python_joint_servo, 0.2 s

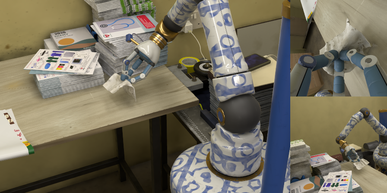R joints 50 32 0 101 53 78 52, 469 -189 842, 44 69 -57, -42 -41 -81, 2, tips 0 -8 147, 7 5 146, -7 6 146. Torso joints 360. Camera -121 1049 1648, 33 -77 -54, -93 -37 -4
arm.servo_j([0.881, 0.567, -0.001, 1.771, 0.923, 1.357, 0.914])
arm.gripper.move(0.002)
arm.move_thumb(0.000, -0.008, 0.147)
arm.move_index(0.007, 0.005, 0.146)
arm.move_middle(-0.007, 0.006, 0.146)
torso.move(0.360)

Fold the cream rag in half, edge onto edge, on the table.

arm.servo_j([0.936, 0.642, 0.049, 1.763, 1.016, 1.435, 0.808])
arm.gripper.move(0.000)
arm.move_thumb(0.000, -0.001, 0.143)
arm.move_index(0.003, 0.002, 0.144)
arm.move_middle(-0.004, 0.002, 0.145)
